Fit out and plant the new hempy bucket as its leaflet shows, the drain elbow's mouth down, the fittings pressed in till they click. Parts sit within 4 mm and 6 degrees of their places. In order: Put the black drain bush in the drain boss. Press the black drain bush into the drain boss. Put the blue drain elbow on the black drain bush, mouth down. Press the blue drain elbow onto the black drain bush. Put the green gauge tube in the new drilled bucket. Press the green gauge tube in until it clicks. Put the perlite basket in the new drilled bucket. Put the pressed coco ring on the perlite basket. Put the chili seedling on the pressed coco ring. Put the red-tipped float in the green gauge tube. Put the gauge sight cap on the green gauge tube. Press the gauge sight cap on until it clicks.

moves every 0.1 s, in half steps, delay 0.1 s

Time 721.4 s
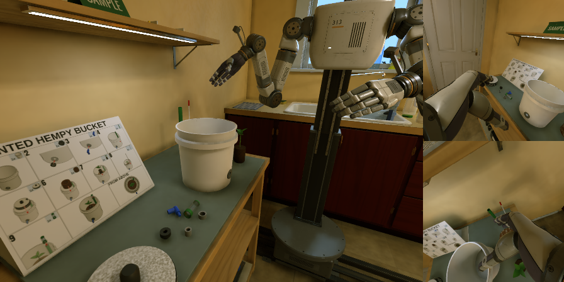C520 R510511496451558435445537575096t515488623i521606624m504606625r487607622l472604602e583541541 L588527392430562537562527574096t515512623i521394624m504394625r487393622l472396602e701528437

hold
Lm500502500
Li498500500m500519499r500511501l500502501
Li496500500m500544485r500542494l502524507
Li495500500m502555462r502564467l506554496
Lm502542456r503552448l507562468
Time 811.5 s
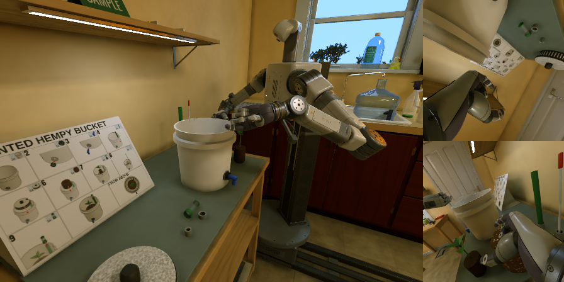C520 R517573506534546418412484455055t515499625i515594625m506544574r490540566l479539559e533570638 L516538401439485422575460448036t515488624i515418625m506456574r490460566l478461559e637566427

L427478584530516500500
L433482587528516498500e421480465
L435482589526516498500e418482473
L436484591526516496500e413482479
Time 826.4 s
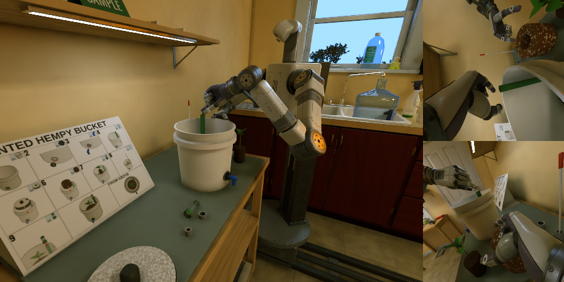C520 R517573506534546418412484455055t515499625i515594625m506544574r490540566l479539559e532571638 L494541456422562490515502401019t515477624i515430625m506457574r490459565l479461559e587567426

L513448459522488502500
L521438438532480501500
L527440418538474499500
L532450402541468495500
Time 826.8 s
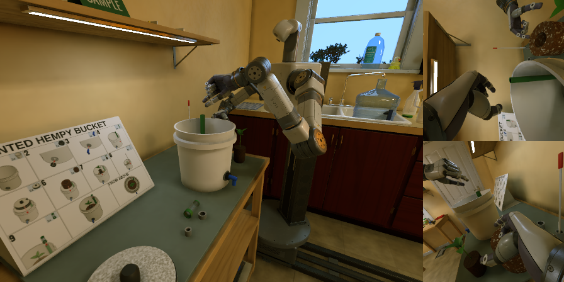C520 R517573506534546418412484455055t515499625i515594625m506544574r490540566l479539559e532570638 L498529444423563493527522406019t515477624i515430625m506457574r490459565l479461559e589565424

L535464394539466493500
L535476390535466491500e527494488
L535488390531466488500e525494490
L535498390529466488500
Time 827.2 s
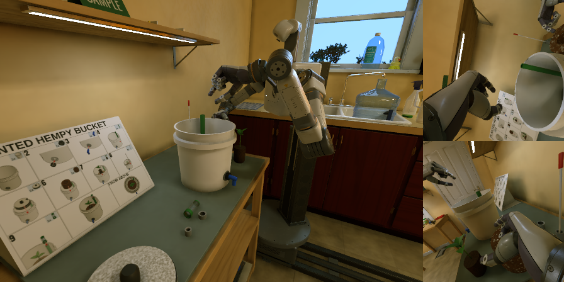C520 R517573506534546418412484455055t515499625i515594625m506544574r490540566l479539559e532570638 L505524422429570492549542424019t515477624i515430625m506457574r490459565l479461559e594564422

L537508389527464488500
L537514389525464486500
L537518391523464486500
L537522393521462486500
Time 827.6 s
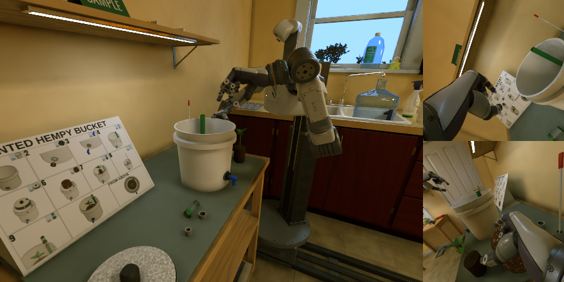C520 R517573506534546418412484455055t515499625i515594625m506544574r490540566l479539559e532570638 L513526399438578490570549448019t515477624i515430625m506457574r490459565l479461559e600562419

R500500500 L537528393519460486500
L537532395517460487500
L537534397515460487500
L537536397515460487500
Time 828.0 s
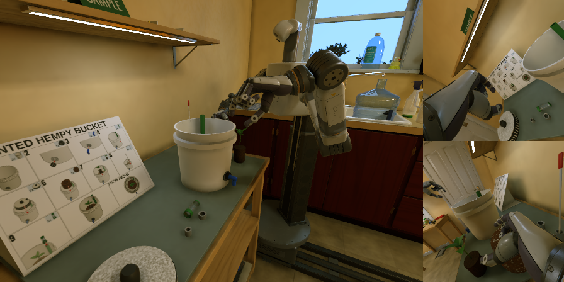C520 R517573506534546418412484455055t515499625i515594625m506544574r490540566l479539559e532570638 L521533377449585485585547476019t515477624i515430625m506457574r490459565l479461559e605560418

L537538397513458487500
L536542399513456489500
L536544401511456489500
L540546401511452491500
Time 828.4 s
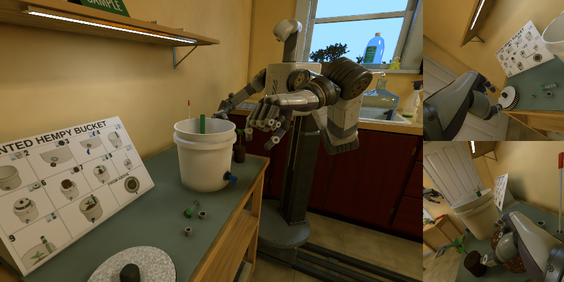C520 R517573506534546418412484455055t515499625i515594625m506544574r490540566l479539559e532570638 L529542356461590481591541508019t515477624i515430625m506457574r490459565l479461559e608557416

L542546403511450491500
L542544409509450493500
L541540417508452495500
L536534433506458497500
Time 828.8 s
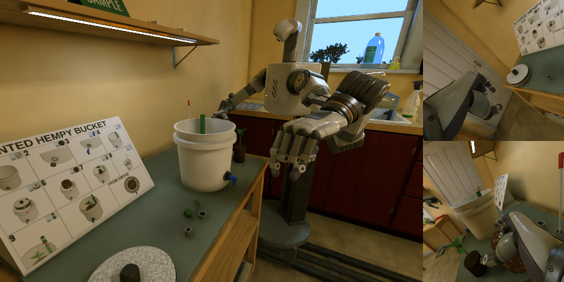C520 R517573506534546418412484455055t515499625i515594625m506544574r490540566l479539559e532570638 L538551337473594477584534541019t515477624i515430625m506457574r490459565l479461559e610555415

L530526446504464498500
L519516467500476498500
L509508483500486498500
L502502494
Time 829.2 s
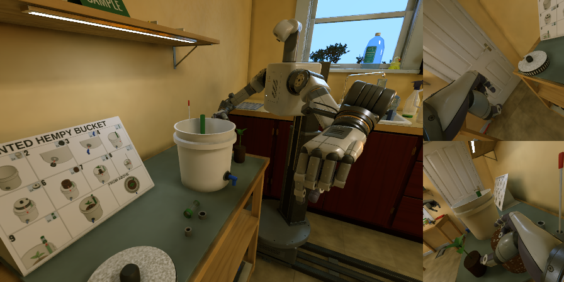C520 R517573506534546418412484455055t515499625i515594625m506544574r490540566l479539559e532570638 L543555329479594475576532557019t515477624i515430625m506457574r490459565l479461559e610555415

hold
L500500500
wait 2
B502499496
B508494483
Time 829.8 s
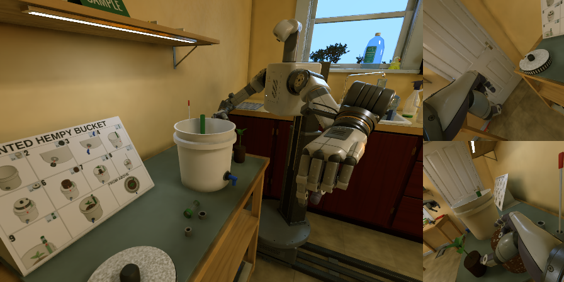C520 R517573506534546418412484455055t515499625i515594625m506544574r490540566l479539559e532570638 L543555329479594475575532557019t515477624i515430625m506457574r490459565l479461559e609555415

B516487465
B523482449
L491496507498500500500 B529480439
B531480436
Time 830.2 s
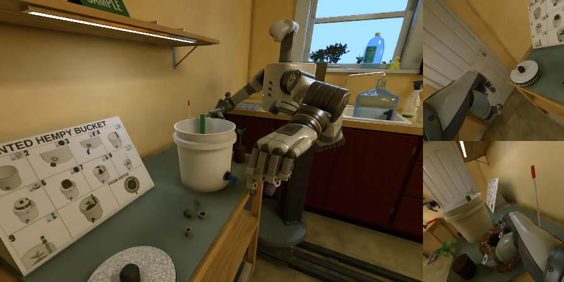C520 R505573522524546415408484465055t515499625i515594625m506544574r490540566l479539559e535570654 L510555343476594477581532548019t515477624i515430625m506457574r490459565l479461559e581555422

B530482439
B526487448
B518492463
B509496481
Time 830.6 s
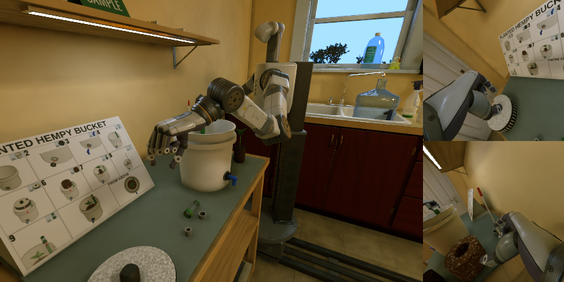C520 R489573545511546412403484480055t515499625i515594625m506544574r490540566l479539559e539570668 L467555367473594481588532535019t515477624i515430625m506457574r490459565l479461559e555555432

hold
hold
hold
hold
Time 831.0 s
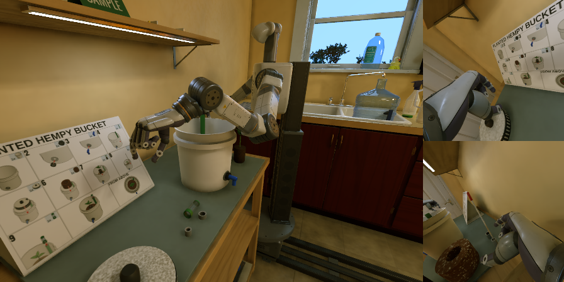C520 R487573549508546412403484483055t515499625i515594625m506544574r490540566l479539559e540570671 L459555372472594482589533532019t515477624i515430625m506457574r490459565l479461559e548555435

L496500504
hold
hold
hold
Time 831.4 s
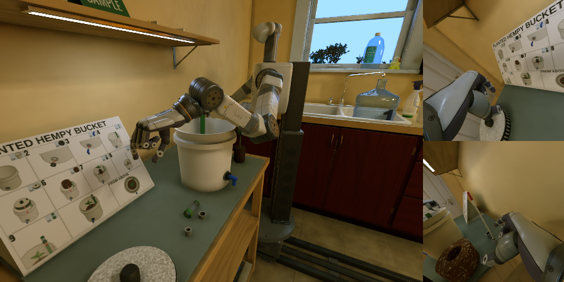C520 R486573550508546412403484483055t515499625i515594625m506544574r490540566l479539559e540570671 L459555373472594482589533532019t515477624i515430625m506457574r490459565l479461559e548555435

hold
hold
Lt501499500i500499500
Lt520490500i500491501m500500509r500501503
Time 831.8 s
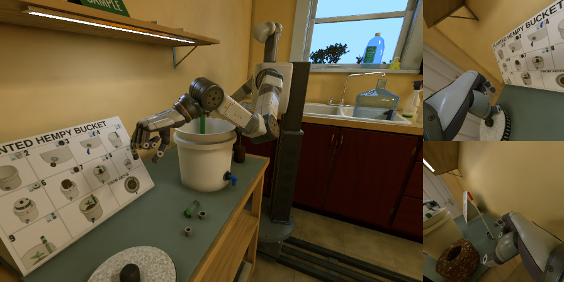C520 R486573550508546412403484483055t515499625i515594625m506544574r490540566l479539559e540570671 L459555373472594482589533532019t515477624i515430625m506457574r490459565l479461559e548555435

Lt543471490i501462495m498482538r500500521l500500510
Lt550451473i505439482m497434549r496468551l495487535
Lt531440459i510444476m496401524r493415542l485449542
Lt497443457i509467479m500408489r493398508l478421518
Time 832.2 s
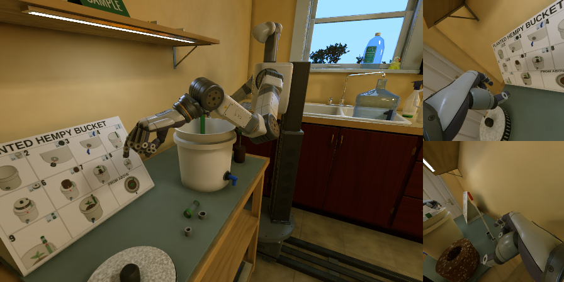C520 R486573550508546412403484483055t515499625i515594625m506544574r490540566l479539559e540570671 L459555372472594482589533532027t565442609i518381617m503420624r488449605l478457583e548555435

Lt486464473i507485486l483435496
Lt491486488i503496497m502489492r500478488
Lt497500502i502505505m501514510r501501501l501490491
Lt496510512i502513512m501564521r502534518l503508506
